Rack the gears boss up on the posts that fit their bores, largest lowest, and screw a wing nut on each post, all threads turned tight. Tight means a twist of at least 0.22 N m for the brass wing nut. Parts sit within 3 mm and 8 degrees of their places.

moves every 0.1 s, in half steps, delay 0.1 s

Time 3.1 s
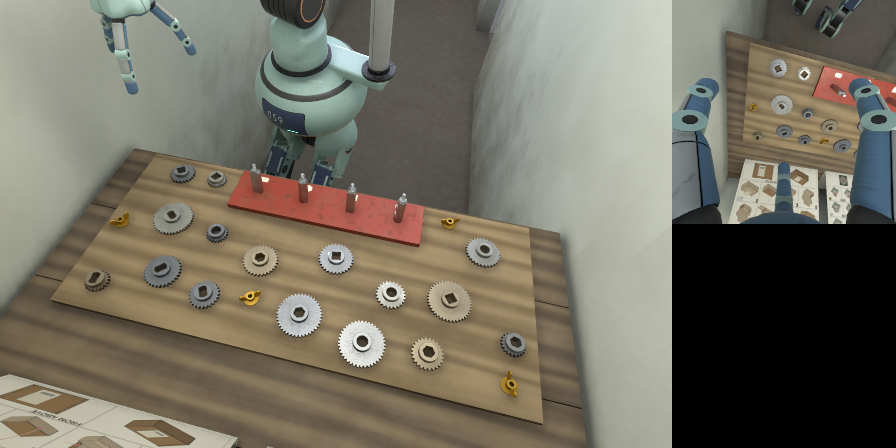C553 R415601416500600500587500450142t500418647i571541647m429541647e467514483

hold
B501502502
B503506506
B506512513
B509519519
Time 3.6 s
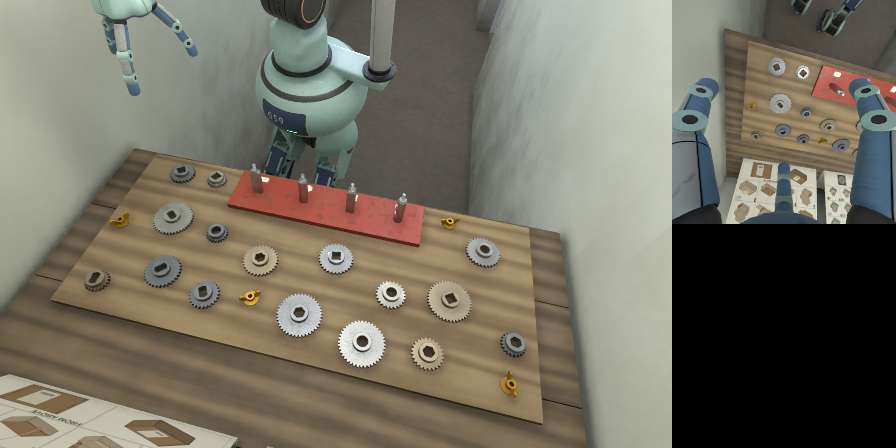C553 R419601412500600500588500452142t500418647i571541647m429541647e469514480

B511525524
B513529529
B515533532
B516535534
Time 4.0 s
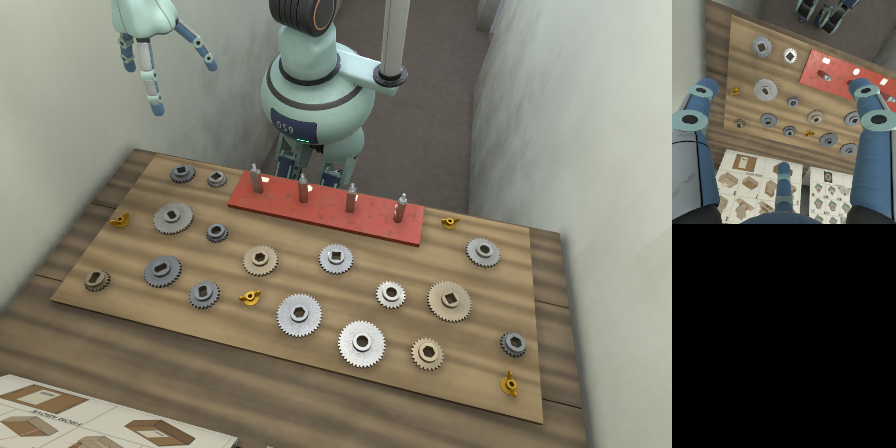C553 R432601398500600500591500459142t500418647i571541647m429541647e478514469

B516536535
B515535536
B515534534
B514531531
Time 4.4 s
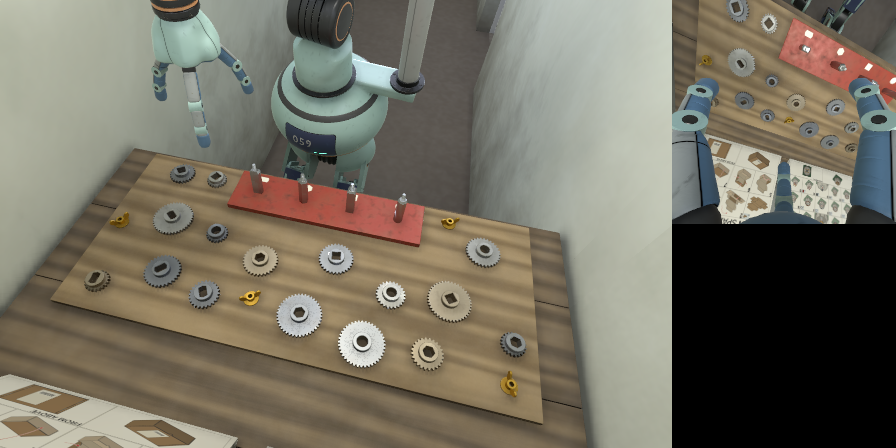C553 R453601381500600500595500469142t500418647i571541647m429541647e490514457

B512527527
B510522523
B508517517
B505511511
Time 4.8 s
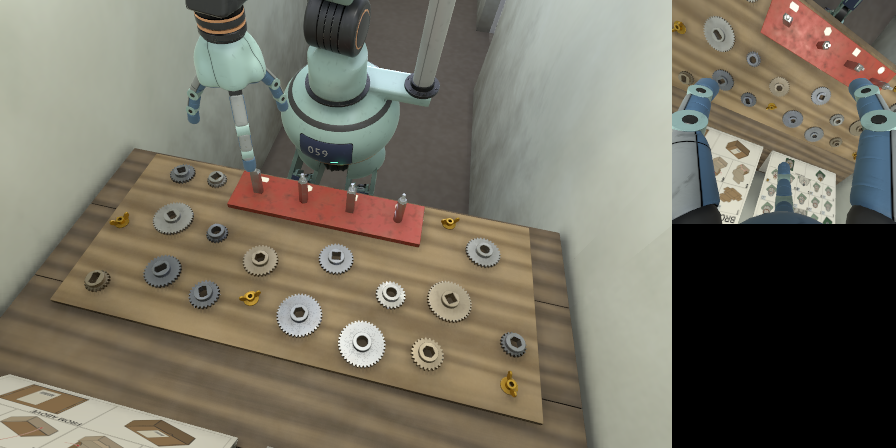C553 R468601370500600501597500476142t500418647i571541647m429541647e499514449

hold
hold
hold
hold
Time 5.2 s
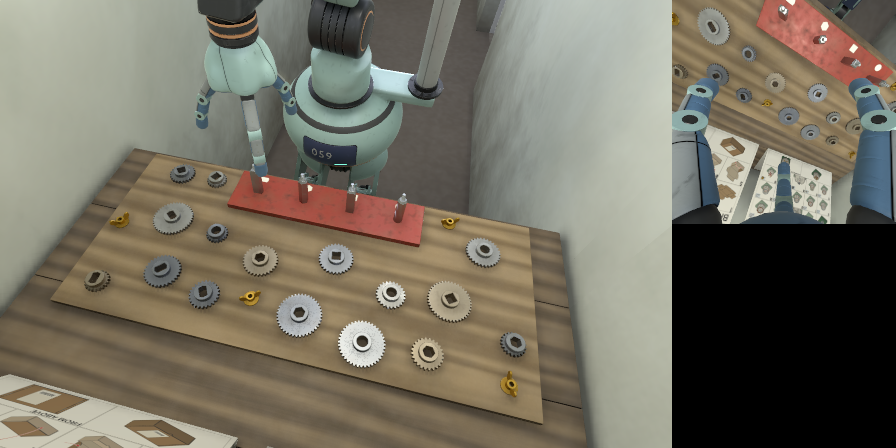C553 R468601370500600500597500476142t500418647i571541647m429541647e500514448

hold
hold
R500510502e500510500
R500528502e500528500
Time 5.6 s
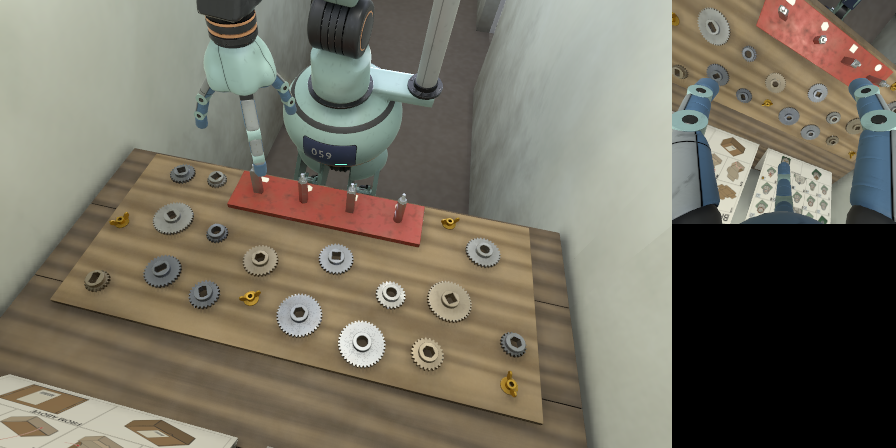C553 R468602370500600500597500476142t500418647i571541647m429541647e500514448

R500542502e500542500
R500544500e500546500
R500540498e500544500
R500530498e500536502
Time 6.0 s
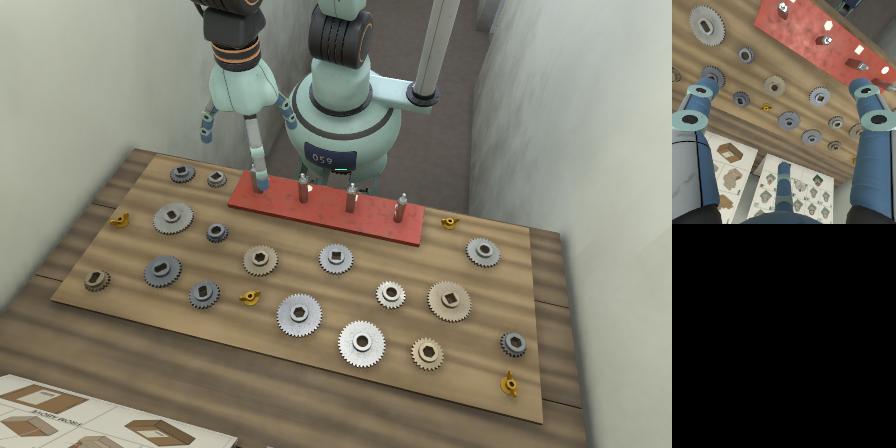C553 R468612370500600501597500476142t500418647i571541647m429541647e500524448

Re502518502
R500502500
hold
hold
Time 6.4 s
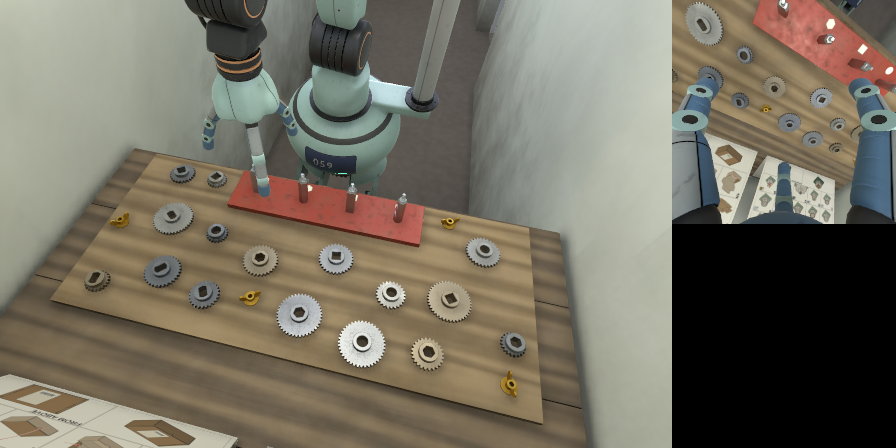C553 R468613370500600500597500476142t500418647i571541647m429541647e500526448

hold
hold
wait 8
R507500491t500504500i496498500m504498500
R516502482500502500500t500512500i490494500m510494500
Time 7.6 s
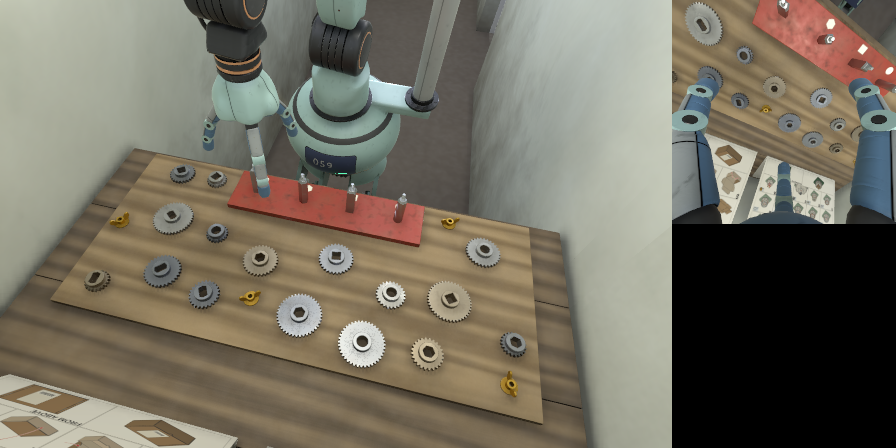C553 R469613369500600500597500476142t500419647i570540647m430540647e500526448

R521508474500504500500i490494500m510494500
R523516470498504500500t500510499i491495499m509495499
R528528465498506500500t500507500i491495500m509495500
R533538459500506500500t500505500i490495500m510495500
